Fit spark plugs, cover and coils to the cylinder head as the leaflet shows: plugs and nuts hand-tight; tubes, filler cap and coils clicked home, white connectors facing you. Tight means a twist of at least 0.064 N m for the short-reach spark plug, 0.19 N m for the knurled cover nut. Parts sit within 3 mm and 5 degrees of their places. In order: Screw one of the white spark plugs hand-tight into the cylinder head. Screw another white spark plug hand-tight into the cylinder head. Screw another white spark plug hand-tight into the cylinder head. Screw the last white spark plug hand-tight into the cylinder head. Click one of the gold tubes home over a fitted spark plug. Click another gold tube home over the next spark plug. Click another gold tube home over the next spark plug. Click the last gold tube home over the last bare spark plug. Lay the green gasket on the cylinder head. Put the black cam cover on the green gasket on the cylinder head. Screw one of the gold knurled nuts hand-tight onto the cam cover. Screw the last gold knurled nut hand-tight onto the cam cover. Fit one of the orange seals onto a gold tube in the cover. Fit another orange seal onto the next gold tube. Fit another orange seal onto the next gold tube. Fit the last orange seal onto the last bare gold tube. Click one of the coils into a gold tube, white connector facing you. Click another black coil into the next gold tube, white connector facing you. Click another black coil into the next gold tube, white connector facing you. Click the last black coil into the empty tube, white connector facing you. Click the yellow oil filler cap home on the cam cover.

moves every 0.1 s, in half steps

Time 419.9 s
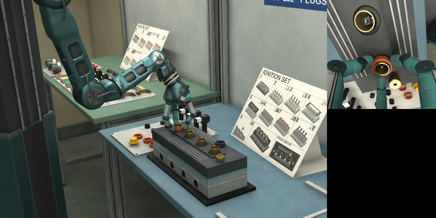C519 R504647635499600499406499533037t500475652i523513652m476514652e434604607

Rt500498500i502501500m498501500
Rt500497500i503502500m497502500
Rt500497500m498501500
Rt500497500
R500496500
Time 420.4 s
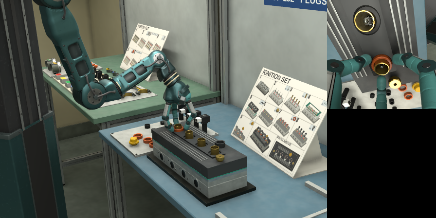C519 R505647635499600499406499533044t500470652i526515653m473515652e434604607

R500476500t500498500
R495456509t500497500i502501500m498501500
R475456542500498497500t500496500i503502500m497502500
R452472578
R434500597
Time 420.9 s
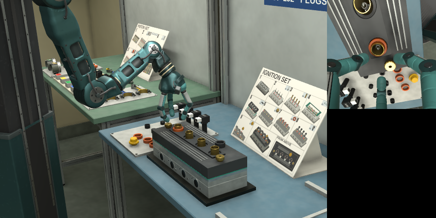C519 R500639643501600499405501532051t500466652i529517653m471517652e434604611

R426526600
R423544598500500503500
R424550593
R423554589
R421556588
